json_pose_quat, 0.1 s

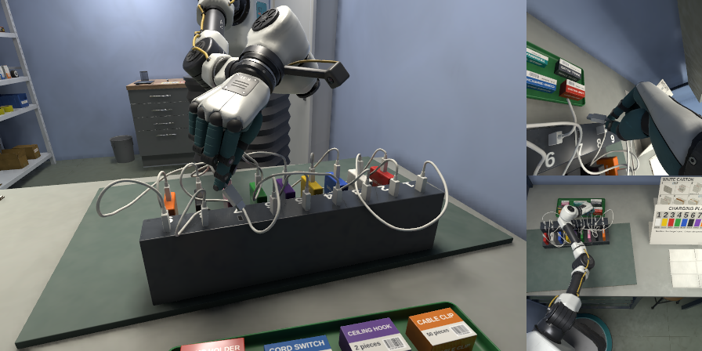R 347 -783 189, -24 -22 -94, 8 -97 21, 0, tips 15 39 125, 17 52 126, 6 45 63, -10 43 56, -22 41 51. Base. Camera 547 -1096 347, -37 84 -39, 92 40 -2
{"arm": {"position": [0.347, -0.783, 0.189], "rotation": [0.110, 0.986, 0.024, -0.125], "gripper": 0.000, "thumb": [0.015, 0.039, 0.125], "index": [0.017, 0.052, 0.126], "middle": [0.006, 0.045, 0.063], "ring": [-0.010, 0.043, 0.056], "little": [-0.022, 0.041, 0.051]}, "base": [0.000, 0.000, 0.000]}

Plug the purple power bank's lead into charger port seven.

{"arm": {"position": [0.349, -0.780, 0.193], "rotation": [0.134, 0.976, 0.082, -0.154], "thumb": [0.018, 0.069, 0.111], "index": [0.022, 0.022, 0.111], "middle": [0.006, 0.045, 0.062], "ring": [-0.010, 0.043, 0.055], "little": [-0.021, 0.041, 0.051]}}
